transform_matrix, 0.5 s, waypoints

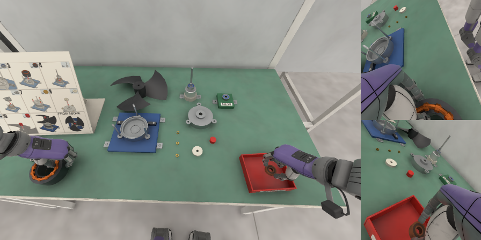R 282 -270 55, 0 0 -100, 84 54 0, 15, tips 15 26 124, 16 68 125, 6 45 63, -10 42 56. L 254 413 35, -9 26 -96, -40 88 27, 15, tips 15 -32 124, 20 -62 125, 4 -62 125, -13 -53 120. Base. Head 4 55. Camera 114 5 537, 57 4 -82, 8 -100 0
right matrix: -0.544 0.839 0.001 0.282 0.839 0.544 -0.001 -0.270 -0.001 0.000 -1.000 0.055; gripper: 0.015; thumb: 0.015 0.026 0.124; index: 0.016 0.068 0.125; middle: 0.006 0.045 0.063; ring: -0.010 0.042 0.056
left matrix: -0.913 -0.399 -0.087 0.254 -0.407 0.876 0.260 0.413 -0.027 0.273 -0.962 0.035; gripper: 0.015; thumb: 0.015 -0.032 0.124; index: 0.020 -0.062 0.125; middle: 0.004 -0.062 0.125; ring: -0.013 -0.053 0.120
base: 0.000 0.000 0.000
head: 0.075 0.962

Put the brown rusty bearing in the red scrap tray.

right matrix: -0.544 0.839 0.000 0.279 0.839 0.544 -0.001 -0.269 -0.001 -0.001 -1.000 0.023; gripper: 0.000; thumb: 0.016 0.036 0.122; index: 0.017 0.059 0.123
left matrix: -0.914 -0.396 -0.091 0.254 -0.406 0.874 0.267 0.413 -0.026 0.281 -0.959 0.035; gripper: 0.001; thumb: 0.017 -0.070 0.105; index: 0.020 -0.038 0.115; middle: 0.005 -0.053 0.122; ring: -0.012 -0.051 0.119
